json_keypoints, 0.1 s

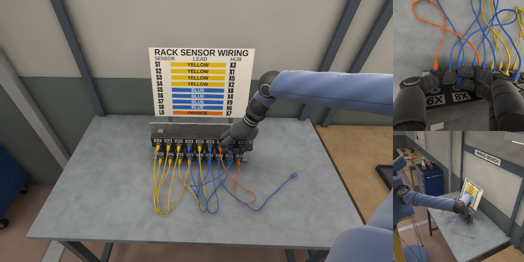R 733 -314 131, 0 30 -96, 1 96 30, 4, tips 0 -14 158, 15 9 161, -15 14 160. Base. Camera 124 -157 853, 72 -1 -70, -1 -100 0
{"arm": {"points": [732.7, -349.5, 245.7, 732.6, -325.4, 127.6, 732.8, -302.7, 134.6], "thumb": [0.0, -14.5, 158.1], "index": [15.2, 9.2, 161.3], "middle": [-15.2, 14.3, 160.4]}, "base": [0.0, 0.0, 0.000]}

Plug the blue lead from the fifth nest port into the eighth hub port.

{"arm": {"points": [732.2, -349.1, 245.2, 732.1, -323.1, 127.6, 732.3, -304.0, 133.6], "thumb": [0.0, -2.5, 151.1], "index": [15.2, -2.8, 154.2], "middle": [-15.2, 3.3, 154.4]}, "base": [-0.2, 0.0, 0.000]}
